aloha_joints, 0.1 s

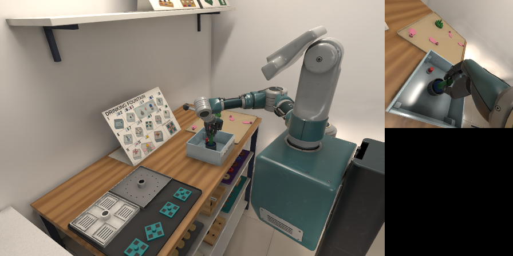R joints 89 49 -92 102 60 -112 128, 544 -272 988, 0 0 -100, 17 -98 0, 13, tips 16 33 124, 24 60 125, 6 60 125, -10 43 56, -22 42 51. Torso joints 703. Base. Camera -65 493 1565, 61 -63 -48, -73 -68 -3
[1.556, 0.859, -1.608, 1.776, 1.047, -1.950, 2.228, 0.13, 0.016, 0.033, 0.124, 0.024, 0.060, 0.125, 0.006, 0.060, 0.125, -0.010, 0.043, 0.056, -0.022, 0.042, 0.051, 0.703, 0.000, 0.000, 0.000]

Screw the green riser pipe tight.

[1.569, 0.851, -1.629, 1.765, 1.067, -1.950, 2.257, 0.14, 0.016, 0.032, 0.124, 0.024, 0.061, 0.125, 0.006, 0.061, 0.125, -0.010, 0.042, 0.057, -0.021, 0.041, 0.052, 0.705, 0.000, 0.000, 0.000]
